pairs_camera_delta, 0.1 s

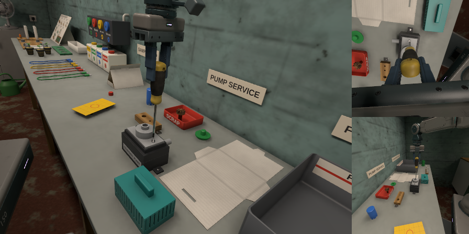R -43 -100 461, -10 89 45, -63 29 -72, 31. Base. Camera 400, 10 -88 -46

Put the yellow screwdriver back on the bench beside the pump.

position x=-14 y=-12 z=-19 rotation rx=-0.3 ry=+4.6 rz=+1.9 grip=-9 | base forward=+0 left=+0 turn_left=+0.0
